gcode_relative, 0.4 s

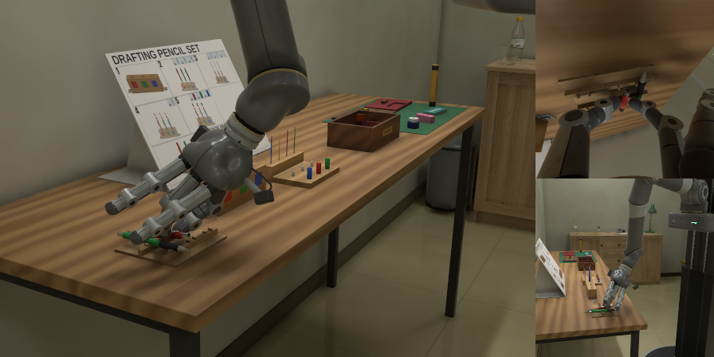R 552 -89 40, 57 -2 -82, 45 84 29, 14, tips 0 -20 176, 30 123 158, 0 17 178, -30 124 157. Base. Camera 361 893 417, 5 -96 -29, -100 -5 1

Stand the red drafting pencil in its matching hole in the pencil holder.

G91 G1 X0.4 Y1.6 Z-6.0 A0.0 B0.0 C0.0 S14.5
